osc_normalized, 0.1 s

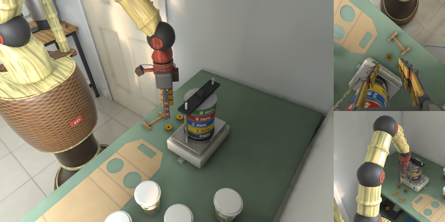R 558 195 124, -1 0 -100, -58 81 0, 60. Base. Camera 943 -265 675, -47 56 -69, 81 59 -7

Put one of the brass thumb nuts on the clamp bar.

[-0.003, -0.004, -0.064, 0.000, 0.002, 0.098, 0.07, 0.000, 0.000, 0.000]
